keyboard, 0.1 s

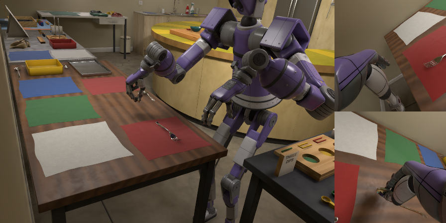R -99 447 1104, 15 99 1, -99 15 -4, 0, tips 15 38 123, 23 52 125, 6 52 125, -10 43 56. L 201 376 810, 0 100 0, 86 0 52, 96, tips 15 12 123, 21 -106 124, 4 -106 125, -13 -107 122. Base. Camera 1409, 3 41 91, 100 -8 0

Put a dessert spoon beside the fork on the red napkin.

R> d11 s11 q2 L> d1 s2
